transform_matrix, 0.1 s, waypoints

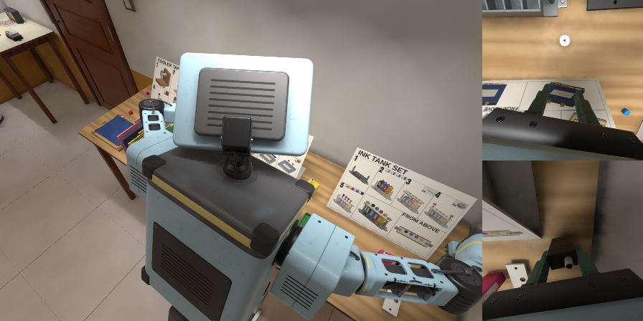R 470 -670 67, -1 -1 -100, 19 -98 1, 47. L 418 279 113, 0 -1 -100, 23 97 -1, 46. Base. Camera -209 -225 1037, 52 37 -77, 58 -82 -1
right matrix: 0.982 0.187 -0.006 0.470 0.187 -0.982 -0.012 -0.670 -0.008 0.011 -1.000 0.067; gripper: 0.047
left matrix: -0.973 0.232 -0.002 0.418 0.232 0.973 -0.012 0.279 -0.001 -0.012 -1.000 0.113; gripper: 0.046
base: 0.000 0.000 0.000

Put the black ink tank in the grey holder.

right matrix: 0.982 0.189 -0.005 0.465 0.189 -0.982 -0.014 -0.631 -0.007 0.013 -1.000 0.107; gripper: 0.030
left matrix: -0.975 0.223 -0.004 0.418 0.223 0.975 -0.012 0.279 0.001 -0.013 -1.000 0.112
base: 0.000 0.000 -0.001
